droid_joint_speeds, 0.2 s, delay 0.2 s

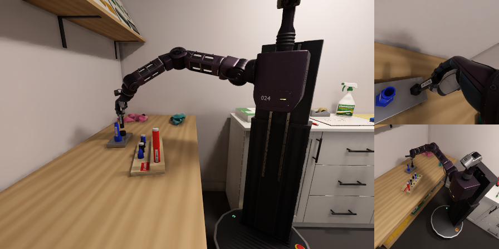R joints -31 110 -11 67 80 -51 93, 344 -702 941, 1 -5 -100, -8 -100 5, 15, tips 13 26 104, 20 54 105, 5 52 105, -8 35 50, -18 34 45. Torso joints 649. Base. Camera 873 139 1146, -77 -58 -27, -60 80 0

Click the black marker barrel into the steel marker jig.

[-0.01, 0.00, 0.01, 0.00, 0.00, 0.00, 0.00, 0.99, 0.000, 0.000, 0.000, 0.000, 0.000, 0.000, 0.000, 0.000, 0.000, 0.000, 0.000, 0.000, 0.000, 0.000, 0.000, 0.000, 0.000, 0.000, 0.00]
